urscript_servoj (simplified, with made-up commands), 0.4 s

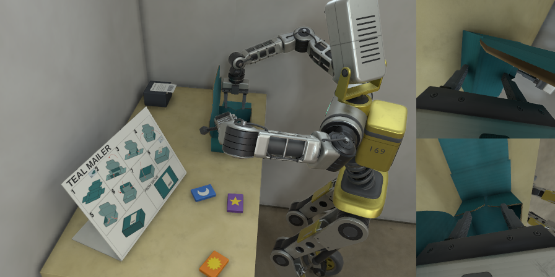R joints 108 31 -118 80 -66 73 -68, 515 -165 83, -3 8 -100, -95 -32 0, 66. L joints 113 38 -127 109 -58 24 -117, 451 42 85, 17 -64 -75, 22 -72 66, 76. Torso joints 380. Base. Camera 23 1106 960, 35 -71 -62, -90 -44 0
right: servoj([1.8900, 0.5350, -2.0665, 1.3917, -1.1449, 1.2779, -1.1813])
right: rq_move(102)
left: servoj([1.9672, 0.6675, -2.2237, 1.9009, -1.0143, 0.4213, -2.0495])
left: rq_move(80)
set_torso([0.380])
set_base([0.000, 0.000, 0.0000])

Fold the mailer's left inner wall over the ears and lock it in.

right: servoj([1.8535, 0.5178, -2.0776, 1.3580, -1.1371, 1.2855, -1.1997])
left: servoj([2.1068, 0.3648, -2.3232, 1.8738, -1.3886, 0.5670, -1.4684])
set_torso([0.381])
